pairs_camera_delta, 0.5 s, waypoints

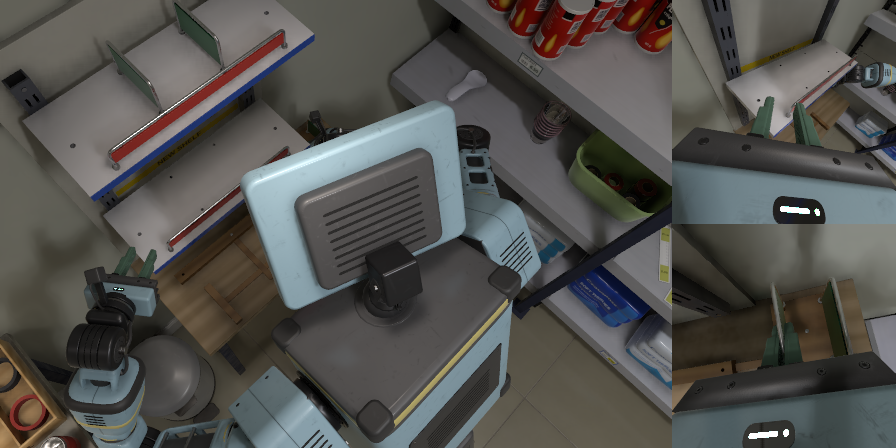R -89 -215 1523, -49 -13 86, 71 -64 31, 4. L -364 60 1017, 6 -65 76, 99 13 2, 28. Base. Camera 1417, 6 -38 -92

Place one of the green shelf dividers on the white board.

R: position x=+33 y=-69 z=-185 rotation rx=-0.6 ry=-0.9 rz=+0.8 grip=-4 | L: position x=+0 y=+0 z=+0 | base forward=+0 left=+0 turn_left=+0.0
